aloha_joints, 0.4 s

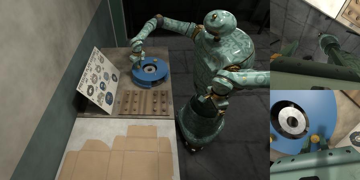R joints 117 33 -105 87 -109 101 -100, 567 -180 84, 0 -1 -100, 86 51 0, 27. L joints 43 136 -14 134 164 -96 50, 285 379 220, 0 0 -100, 0 -100 0, 110. Torso joints 238. Base. Camera 661 785 925, -3 -66 -75, -99 14 -8
[0.751, 2.380, -0.238, 2.333, 2.861, -1.673, 0.874, 1.00, 2.047, 0.574, -1.838, 1.520, -1.896, 1.766, -1.749, 0.25, 0.238, 0.000, 0.000, 0.000]

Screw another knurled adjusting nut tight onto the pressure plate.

[0.753, 2.381, -0.238, 2.335, 2.862, -1.674, 0.874, 1.00, 1.998, 0.588, -1.765, 1.520, -1.963, 1.825, -0.834, 0.00, 0.238, 0.000, 0.000, 0.000]
